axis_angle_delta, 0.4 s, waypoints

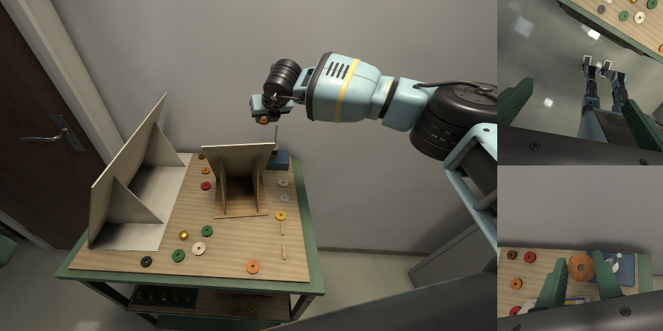R 704 -187 227, 62 0 -78, 0 -100 1, 31. L 260 240 388, 0 0 -100, 0 -100 0, 110. Base. Head -12 43. Camera 138 -17 562, 72 -15 -68, -21 -98 0

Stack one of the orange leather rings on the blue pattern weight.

right position: 0.8 -5.0 -0.7; rotation: -0.03 -0.39 0.92 1.6; gripper: 2.8
left position: 0.0 0.0 0.0
base: 0.0 0.0 0.0
